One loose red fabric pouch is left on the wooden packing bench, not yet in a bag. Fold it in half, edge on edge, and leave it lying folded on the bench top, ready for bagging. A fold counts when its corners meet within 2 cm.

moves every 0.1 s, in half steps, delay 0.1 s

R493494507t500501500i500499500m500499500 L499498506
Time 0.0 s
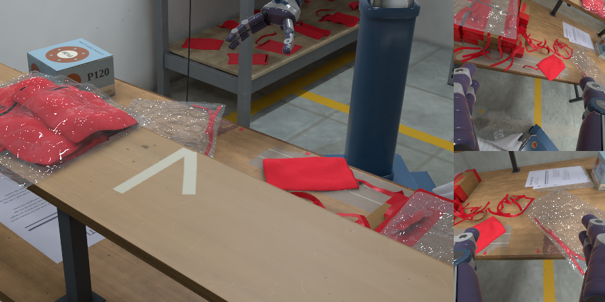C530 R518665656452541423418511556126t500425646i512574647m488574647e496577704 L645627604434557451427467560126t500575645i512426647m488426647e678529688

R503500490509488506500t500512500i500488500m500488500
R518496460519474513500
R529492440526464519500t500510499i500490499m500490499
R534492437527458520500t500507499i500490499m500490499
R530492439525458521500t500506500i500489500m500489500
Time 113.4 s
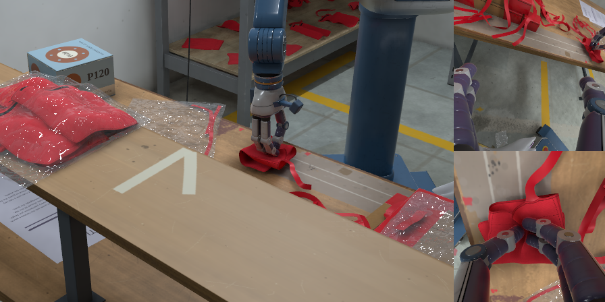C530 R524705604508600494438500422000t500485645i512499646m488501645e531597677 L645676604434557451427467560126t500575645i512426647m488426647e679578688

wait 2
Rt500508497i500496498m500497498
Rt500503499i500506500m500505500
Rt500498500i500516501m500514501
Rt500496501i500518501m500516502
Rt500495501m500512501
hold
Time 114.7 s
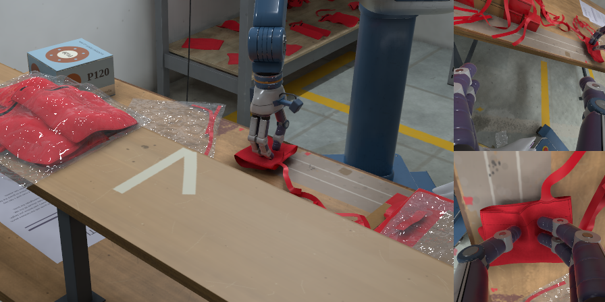C530 R524703604508599493438500422020t500481646i512518647m488518647e530596678 L645676604434557451427467560126t500575645i512426647m488426647e679578688

R497456507
R502462513501514502500
R509476523505538504500
R515486531508554504500
R518488532506560505500
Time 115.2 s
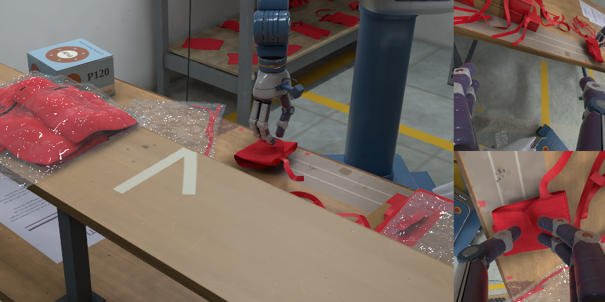C530 R526696607505600494425500434020t500481646i512518647m488518647e530591681 L645676604434557451427467560126t500575645i512426647m488426647e679578688

R516490530503560508500
R515496528501558512500
R514498527499558516500
R515500524497558520500
R515502524497556520500
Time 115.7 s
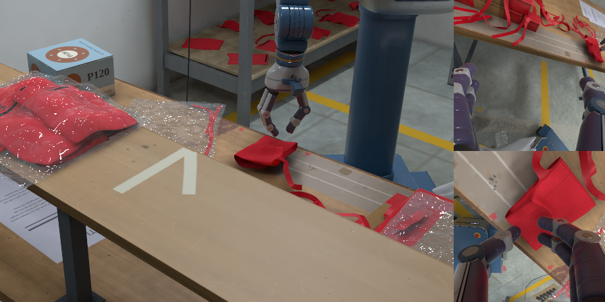C530 R531695613491599495402490485020t500481646i512518647m488518647e535584683 L645676604434557451427467560126t500575645i512426647m488426647e679578688

R515504524497558520500
R513504522494558519500
R513502522494556519500
R515502524495556521500
R515502521495558521500
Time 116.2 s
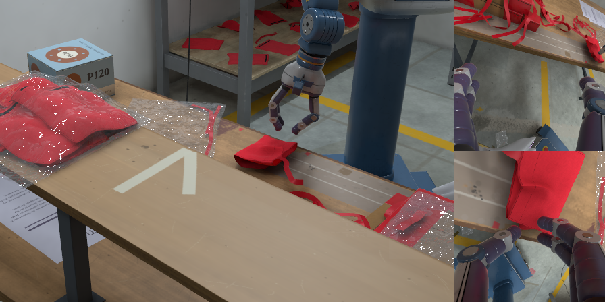C530 R535696617472596500410474535020t500481646i512518647m488518647e547582679 L645676604434557451427467560126t500575645i512426647m488426647e679578688

R512502516496542515500
R504502509497522507500
R497498507
hold
hold
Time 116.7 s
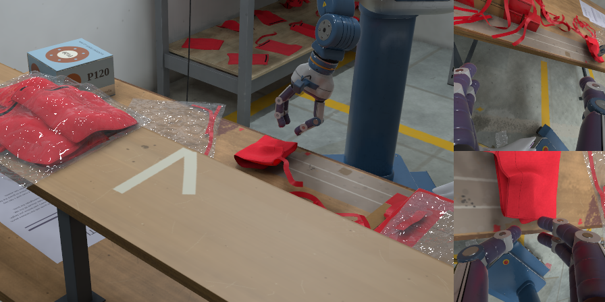C530 R537697619466594505421469552020t500481646i512518647m488518647e552582677 L645676604434557451427467560126t500575645i512426647m488426647e679578688

hold
R494508512497478507500
R487520519492456513500
R482526523488446518500
R480524520487452516500
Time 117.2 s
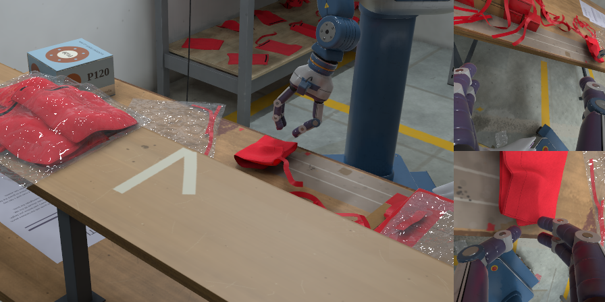C530 R535700621460591491412465533020t500481646i512518647m488518647e551581679 L645676604434557451427467560126t500575645i512426647m488426647e679578688

R481522511491466509500
R482520506497482502500
R484516502504494499500
R490514503511502495500
R494514502516508488500
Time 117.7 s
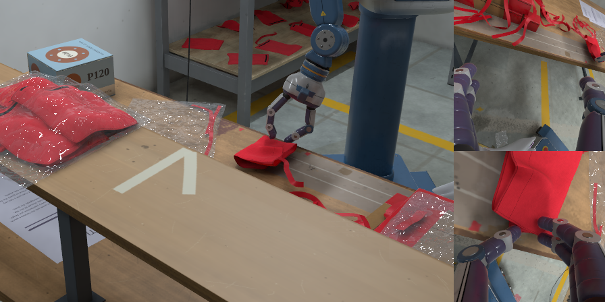C530 R531706621460591485409463519020t500481646i512518647m488518647e546584678 L645676604434557451427467560126t500575645i512426647m488426647e679578688

R494512502518508484500
R495508503513506488500
hold
hold
hold
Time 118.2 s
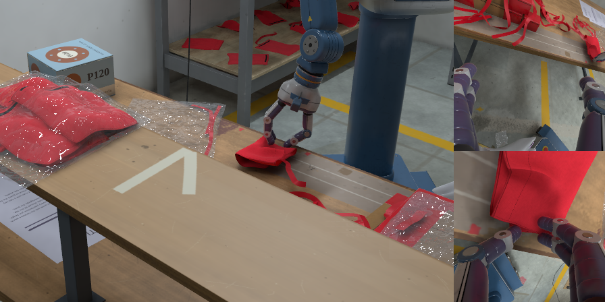C530 R531708620468595495407469520020t500481645i512518647m488518647e544587677 L645676604434557451427467560126t500575645i512426647m488426647e679578688

hold
R496498505
R497498507493496515500
R503498510483486542500
R506498508478474545500
R503500505481462526500
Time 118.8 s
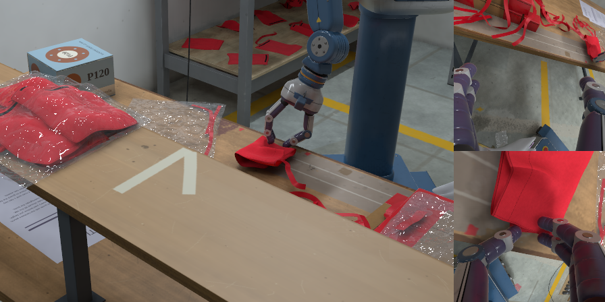C530 R531707621452587486412454516019t500482645i512518647m488518647e554586674 L645676604434557451427467560126t500575645i512426647m488426647e679578688

R495502503492468496500
R486504508505488472500t500498500
R481504508513504459500t500496501i500501500m500502500
R485504506516512457500t500495501
R487506506514514461500t500493501i500503500m500503500
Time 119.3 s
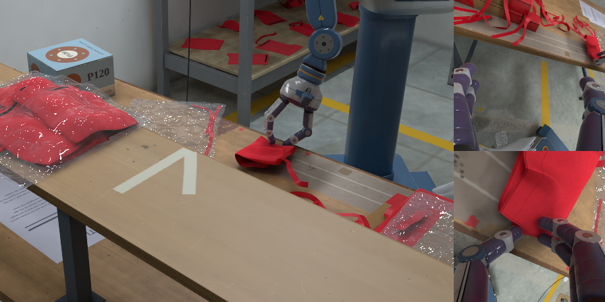C530 R530708621468592479405468504020t500482645i512519647m488519647e537585681 L645676604434557451427467560126t500575645i512426647m488426647e679578688

R489506505511514467500t500492501
R490504507507510478500t500492502
Rt500492502
hold
Rt500493502
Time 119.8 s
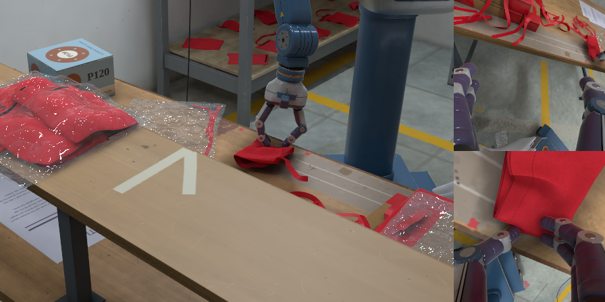C530 R529709620486598487401488510025t500479645i512521647m488521646e529588683 L645676604434557451427467560126t500575645i512426647m488426647e679578688

Rt500493502
hold
R497506510502500499500
R496508508501498494500t500493502
R496510508501498494500
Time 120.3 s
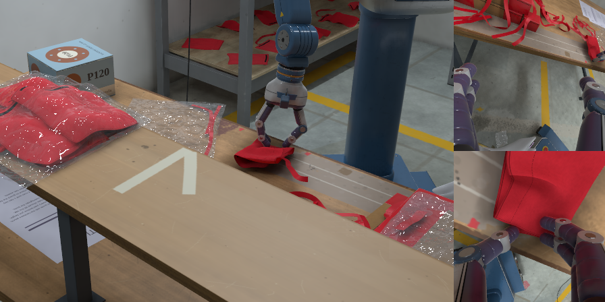C530 R529709620487598487401488510026t500478645i512521647m488521646e528588684 L645676604434557451427467560126t500575645i512426647m488426647e679578688

Rt500492503
Rt500490503i500502500m500502500
R494510509500504500500
R493510510500506500500t500487503i500504500m500504500
R491510511502508499500t500486502
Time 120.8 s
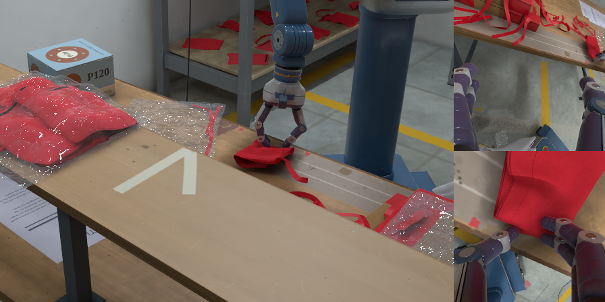C530 R529709620490599486401492510027t500478645i512522647m488522646e527589685 L645675605434557451427467560126t500575645i512426647m488426647e679578688

R491510511t500484502i500504500m500505500
R493510510502506499500t500484502
R493510510500506500500t500482502i500504500m500507501
R493508510501506502500t500482502
R495508511501504502500t500483502m500506501
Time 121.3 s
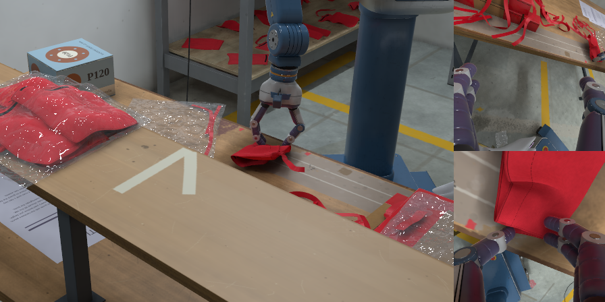C530 R527709621492599487401494514037t500473645i512526647m488526646e525589686 L645675605434557451427467560126t500575645i512426647m488426647e679578688

Rt500485502m500505500
Rm500505500
Rt500487502
Rt500498501i500497499m500499500
Rt500506499i500494498m500494499
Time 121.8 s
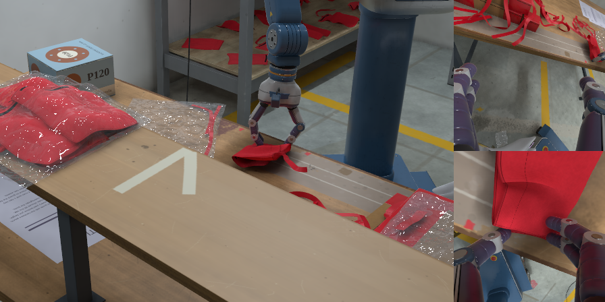C530 R527709621492599487401494516044t500468645i512528647m488530646e524589686 L645675605434557451427467560126t500575645i512426647m488426647e679578688

Rt500511498i500491498m500490499
Rt500512497i500492498m500491498
R494508509t500508499i500495500m500494500
Ri500497500
Rt500499502i500499501
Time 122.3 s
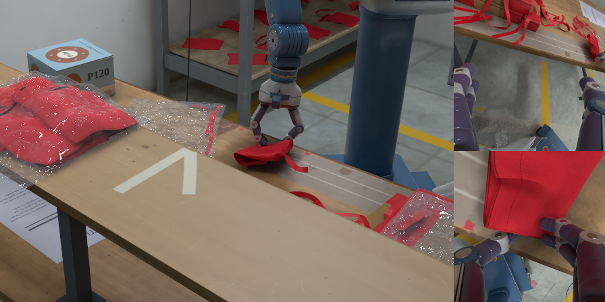C530 R527709621491599487402493516024t500479643i512519645m488521644e525590685 L645676604434557451427467560126t500575645i512426647m488426647e679578688

Rt500498502i500500501m500500502
hold
hold
hold
hold
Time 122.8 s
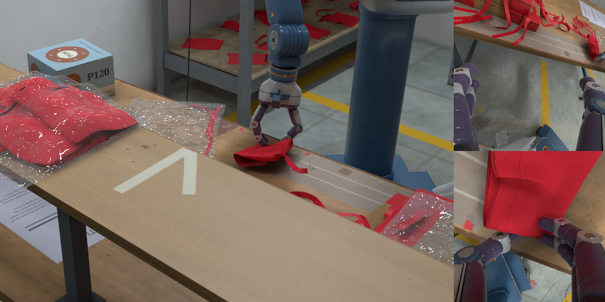C530 R527709621491599487402493516024t500479644i512519646m488520646e525589685 L645675605434557451427467560126t500575645i512426647m488426647e679578688

R497500507508502504500
R501500504515502507500t500497501i500501501
R507502503516502506500t500497501i500503501m500502501
R508502501515502504500t500499501
R508502504512502503500
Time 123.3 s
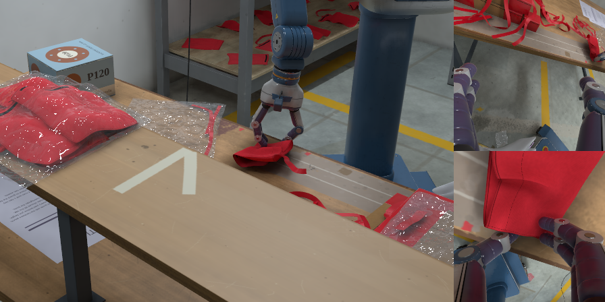C530 R527709621487599496402488516025t500479644i512520647m488521647e532590680 L645676604434557451427467560126t500575645i512426647m488426647e679578688

R506502505510502503500i500499500m500499500
R505502504t500501500i500495499m500495499
R503502505t500504499i500492498m500492498
Rt500505499i500492498m500492498
Rt500502500i500495499m500496499
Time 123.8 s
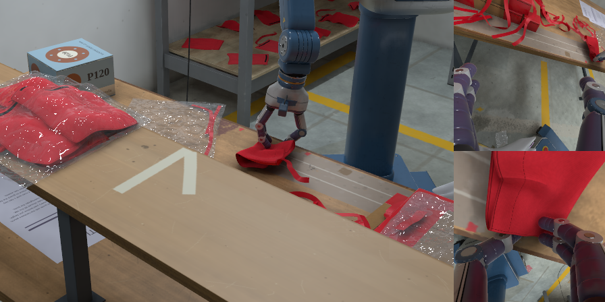C530 R529709620486599502402485516016t500484643i512517646m488516646e536590678 L645676604434557451427467560126t500575645i512426647m488426647e679578688

Rt500500501i500498500
Rt500498502i500500501m500501501
hold
Rt500497502
hold
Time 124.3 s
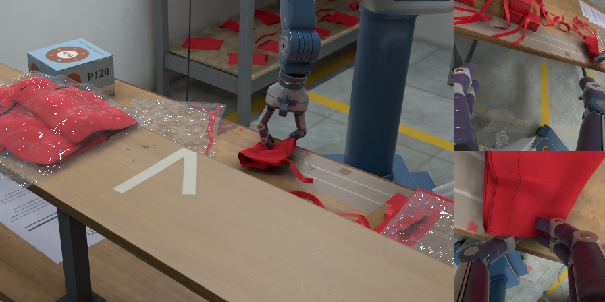C530 R529709620486599502402486516013t500485644i512515646m488515646e536590678 L645676604434557451427467560126t500575645i512426647m488426647e679578688

hold
hold
hold
R497502507500500500500
R495510506499500488500
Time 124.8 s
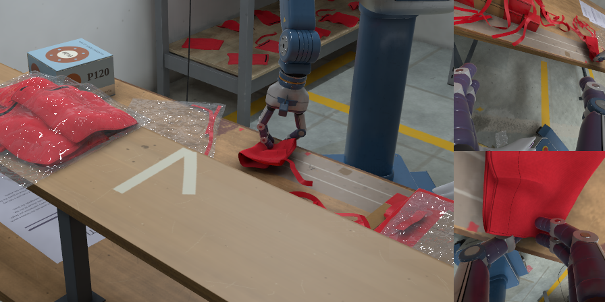C530 R529709620486599502402486516013t500485644i512515646m488515646e536590678 L645676604434557451427467560126t500575645i512426647m488426647e679578688

R491516509497500478500
R489516508497502482500
R491516509500502490500i500500501m500501501
hold
R497516507502500499500
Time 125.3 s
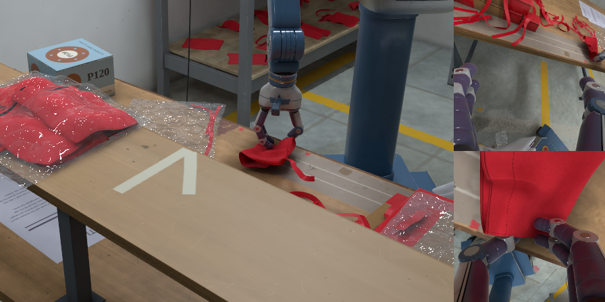C530 R529710620497600500401497516012t500485644i512513645m488513645e529592681 L646675605434557451427467560126t500575645i512426647m488426647e679578688

hold
hold
hold
hold
R497516507503500500500
R497516507502500503500
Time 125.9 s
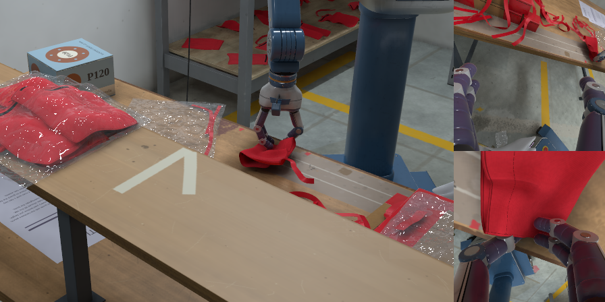C530 R529709620497600500401497516012t500485644i512514645m488513645e530592680 L645675605434557451427467560126t500575645i512426647m488426647e679578688

Rt500497501
R493516507t500494501i500505501m500505501
R490516510502502499500t500490501i500510501m500510501
R489516508t500489502i500512502m500512502
Rt500488502i500513502m500513501
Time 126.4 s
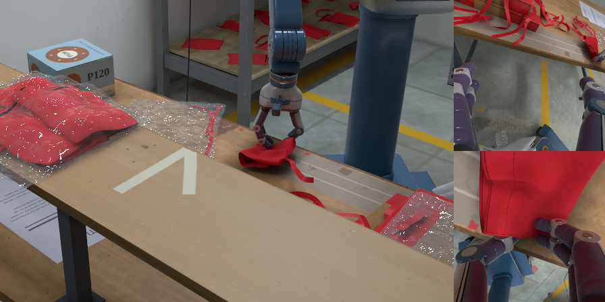C530 R528710620495600500401496516018t500482643i512517644m488517645e530592680 L646675605434557451427467560126t500575645i512426647m488426647e679578688

R493516507t500488503i500512503m500512502
Rt500487503i500512503m500511502
Rt500486504i500512503m500510502
Rt500485504i500512503m500510502
Rt500484504i500512503
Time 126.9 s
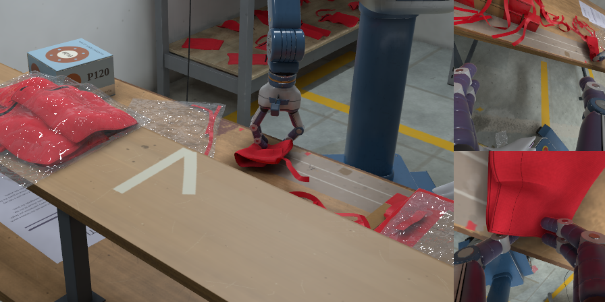C530 R528710620495600500401495516027t500479643i512523645m488524646e530592681 L646675605434557451427467560126t500575645i512426647m488426647e679578688

R496516508t500483504i500512503m500509502
Rt500482504
Rt500481504i500511503
Rt500480504i500511504m500509503
Rt500480504
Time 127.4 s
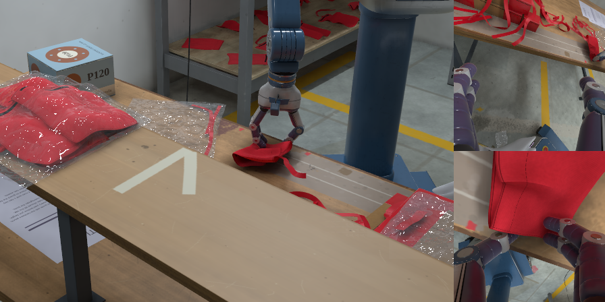C530 R528709620495600500401496516031t500477644i512525646m488525646e530592681 L646675605434557451427467560126t500575645i512426647m488426647e679578688

Rt500479504
hold
Rt500478503
hold
Rt500477503
R496520508503500500500t500476503i500513503m500511502
R494522509t500475503i500514503m500513502
R493522510
R493522510t500472502i500517502m500515501
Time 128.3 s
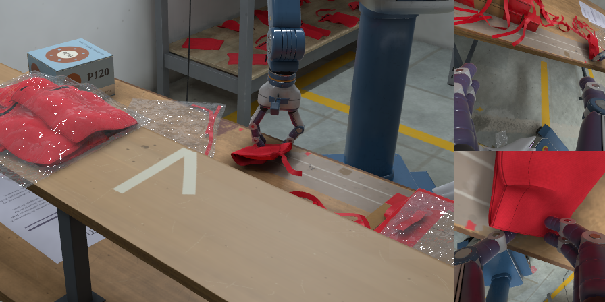C530 R527709620495600499401495515039t500473645i512529648m488529647e529592681 L646675605434557451427467560126t500575645i512426647m488426647e679578688

R491522509t500473501i500515501m500513500
R493522510t500474501
Ri500512500
Rt500494501i500500499m500499499
Rt500513498i500488497m500486497
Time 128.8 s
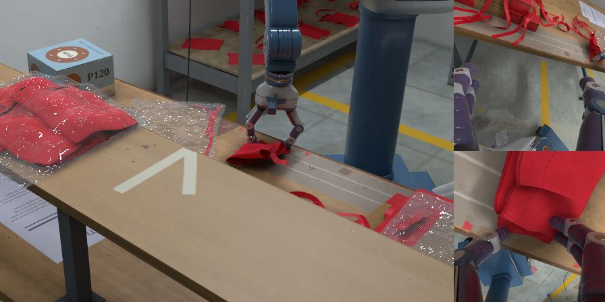C530 R526709620496600499401496515055t500465645i512533647m488541647e528592681 L645675605434557451427467560126t500575645i512426647m488426647e679578688

Rt500524494i500480495m500478496
Rt500527493i500479495m500478496
Ri500485497m500484497
Rt500507500i500493501m500491500
Rt500500503i500498503m500495501
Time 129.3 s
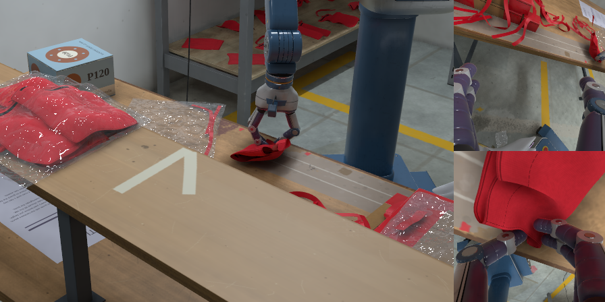C530 R526710621495600500401495516009t500490639i512511641m488521643e529593681 L645675605434557451427467560126t500575645i512426647m488426647e679578688

Rt500496504i500502504m500498502
Rt500495503m500499501
Rt500495503m500499501
Rt500495503i500503503
Rt500494503i500504503m500500501
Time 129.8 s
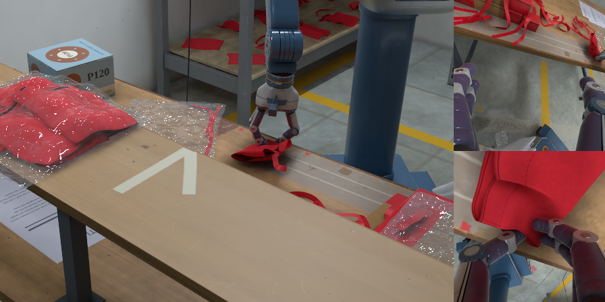C530 R526710621494600500401495516011t500488642i512511643m488521645e529592681 L645675605434557451427467560126t500575645i512426647m488426647e679578688

hold
Rm500501501
Rt500495503i500505503
Rt500495503
Rt500494503
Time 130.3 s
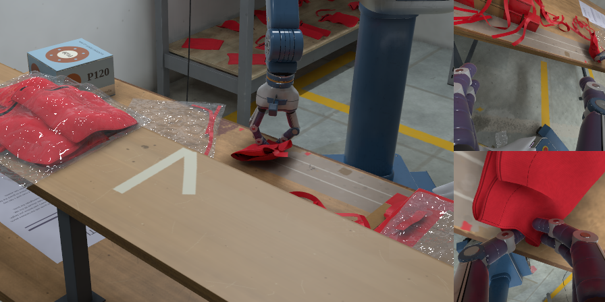C530 R526710621495600500401495516013t500487643i512512644m488522646e529592681 L646675605434557451427467560126t500575645i512426647m488426647e679578688

hold
hold
hold
hold
hold
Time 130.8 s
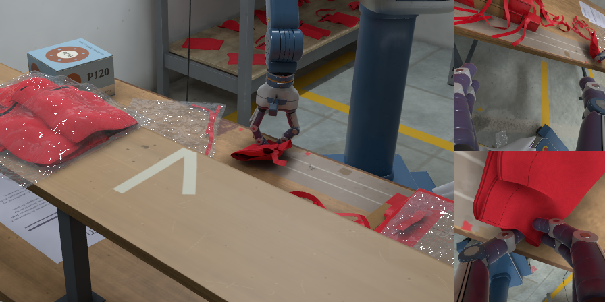C530 R526710621495600500401495516013t500486643i512512644m488522646e529592681 L646675605434557451427467560126t500575645i512426647m488426647e679578688

hold
hold
Rm500501501
hold
hold
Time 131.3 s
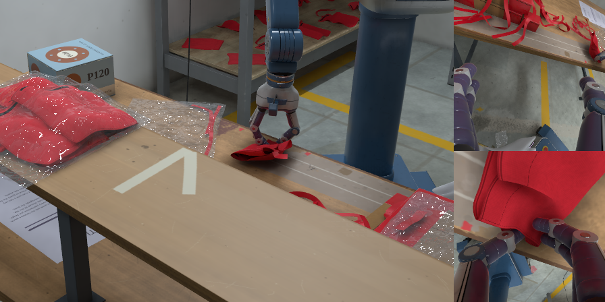C530 R526710621495600500401495516014t500486643i512512644m488522646e529592681 L646675605434557451427467560126t500575645i512426647m488426647e679578688

hold
hold
hold
R495500506
R496498508t500492503i500508503m500503501
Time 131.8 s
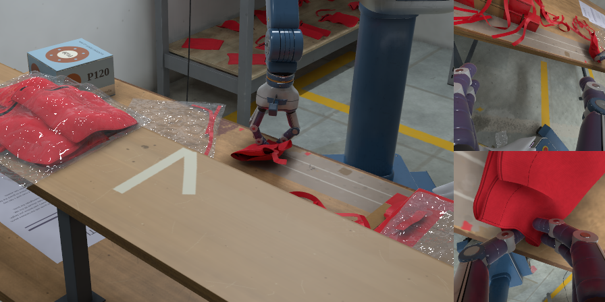C530 R526709621495600500401495516017t500484644i512513645m488523646e529592681 L646675605434557451427467560126t500575645i512426647m488426647e679578688

R497498507t500488501i500513502m500506500
R501496509t500484501i500517501m500509500
R506494508t500485501i500516501m500508500
R511488505t500488500i500514500m500506500
R514480502t500493500i500511500m500502500
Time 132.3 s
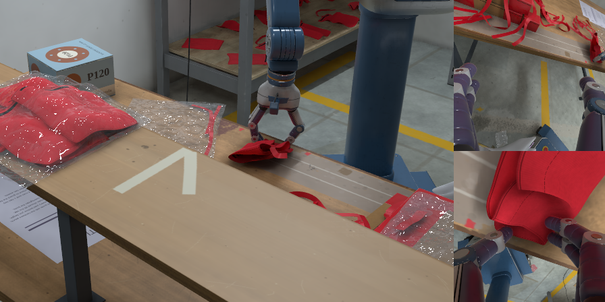C530 R528708621495600501401495516049t500466646i512531647m488533647e530591681 L645676604434557451427467560126t500575645i512426647m488426647e679578688

R514472502t500499500i500505500
R513464505i500499500
R512460506t500502500
R506458505i500497500
R502464506
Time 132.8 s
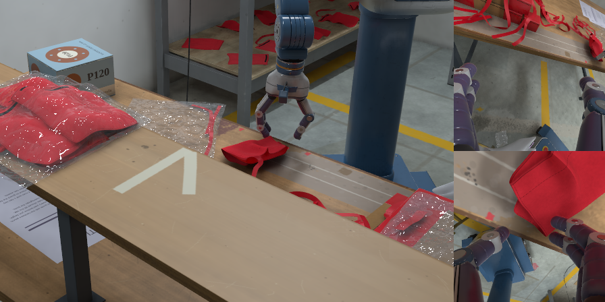C530 R532700620495600500401495516052t500465645i512534646m488533647e532585684 L645676604434557451427467560126t500575645i512426647m488426647e679578688

R499478506
hold
hold
hold
hold
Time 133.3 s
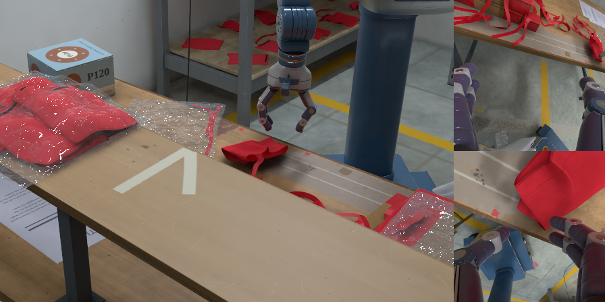C530 R532697620495600501401495516051t500465645i512533647m488533647e532584685 L645676604434557451427467560126t500575645i512426647m488426647e679578688

hold
hold
hold
hold
hold
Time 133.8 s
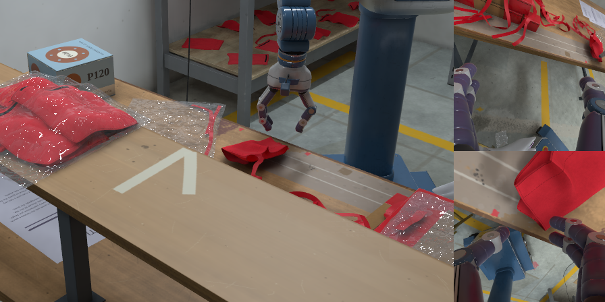C530 R532697620495600501401495516051t500465645i512533647m488533647e532584685 L645676604434557451427467560126t500575645i512426647m488426647e679578688

hold
hold
R492498503490504510500t500505500i500495500m500495500
R488498501481504518500
R491500501477502526500t500505500i500495500m500495500
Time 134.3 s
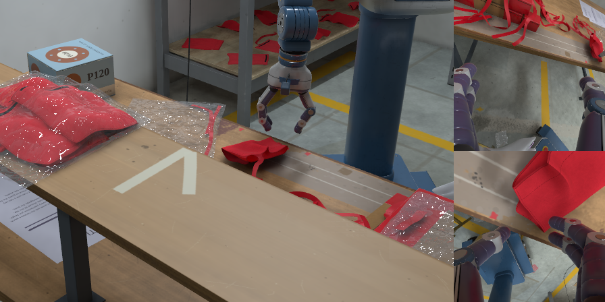C530 R531697619489599494402490517045t500469646i512530647m488530647e532583686 L645676604434557451427467560126t500575645i512426647m488426647e679578688

R497502502476502532500t500505500i500495500m500495500
R504504502477498533500t500505500i500495500m500495500
R507504503477494533500t500505500i500495500m500495500
R509508506477492533500t500505500i500495500m500495500
R510510503480492531500t500505500i500495500m500495500
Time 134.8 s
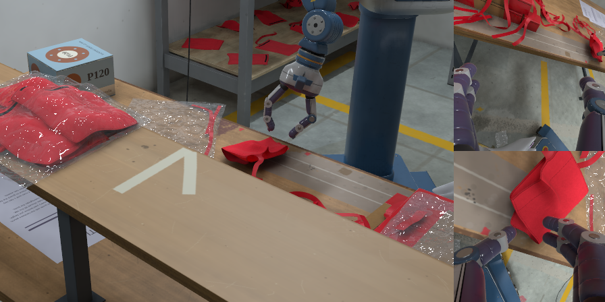C530 R532698617462589474408466518031t500476645i512523647m488523647e543579683 L645676604434557451427467560126t500575645i512426647m488426647e679578688

R507512503490494520500t500505500i500495500m500495500
R503512500t500505500i500495500m500495500
Rt500505500i500495500m500495500
R496502505t500505500i500495500m500495500
Rt500505500i500495500m500495500
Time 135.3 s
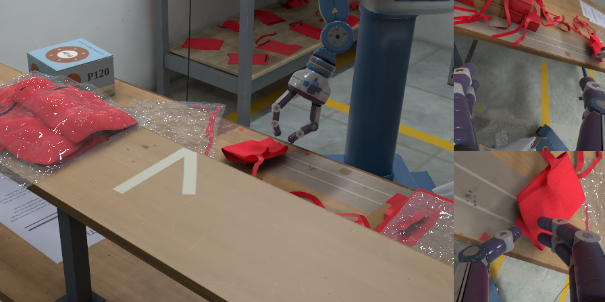C530 R533701616456584469410459517016t500483645i512516647m488516647e549581679 L645676604434557451427467560126t500575645i512426647m488426647e679578688

Rt500505500i500495500m500495500
Rt500502500i500498500m500498500
Rt500506497i500495498m500495498
Rt500501500i500499500m500499500
Rt500507497i500494498m500494498
R495506506500502500500t500512494i500491496m500490496
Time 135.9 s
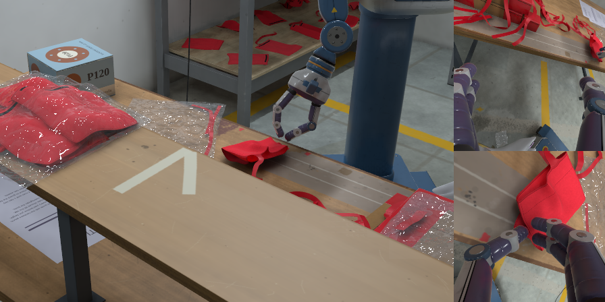C530 R533701616456584469410459517003t500490644i512510646m488510646e549581679 L645676604434557451427467560126t500575645i512426647m488426647e679578688

R490516507500504497500t500516492i500488494m500487494
R487522506504506495500t500497502i500502501m500502501
R488520504505508494500
R489518505510508490500t500492504i500505503m500505503
R491514504516512484500
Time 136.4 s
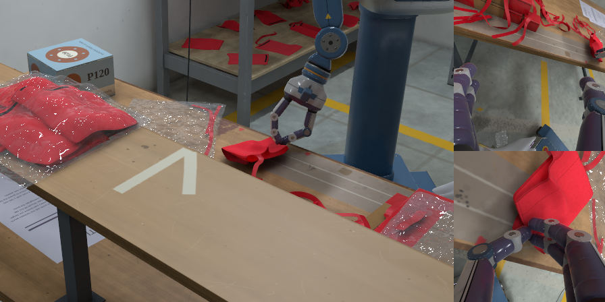C530 R531706616459588475409463521000t500492644i512508645m488508645e547584677 L645676604434557451427467560126t500575645i512426647m488426647e679578688

R492514506519512474500
R492514506519508464500
R492512506514506468500
hold
R497502507502500496500
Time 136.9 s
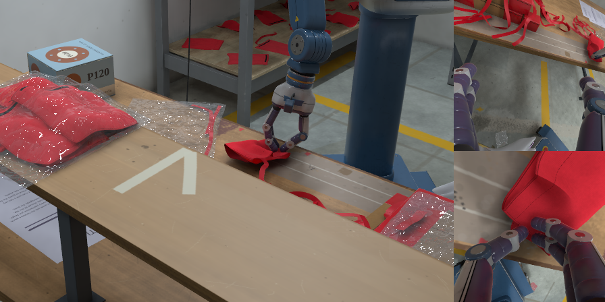C530 R530709616479597489404482524003t500490645i512510646m488510647e538588678 L645676604434557451427467560126t500575645i512426647m488426647e679578688

Rt500498501
hold
hold
Rt500497502
Rt500496502
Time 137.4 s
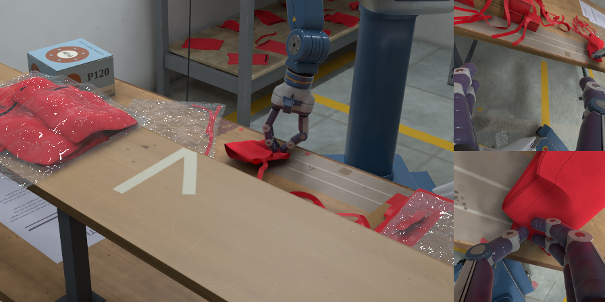C530 R531709615480597489404483523002t500491645i512510646m488510647e538589678 L645676604434557451427467560126t500575645i512426647m488426647e679578688

R496506508503502498500
R493512507509502491500
R492516506510500490500t500495502
hold
R491518509503506498500t500491502i500503500m500503500
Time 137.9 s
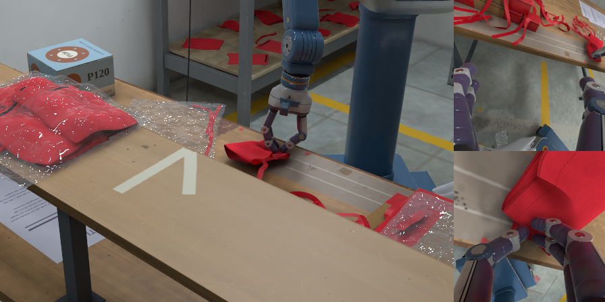C530 R530709615486599494403487523002t500491645i512510646m488510646e537591677 L646675605434557451427467560126t500575645i512426647m488426647e679578688

R491518511500518497500t500490502m500504500
R489518513500524497500t500487503i500505500m500507500
R488518514500524497500t500486503i500505500m500508501
R488518514500522497500t500482504i500508501m500511502
R488518514500520497500t500482504i500508501m500511502
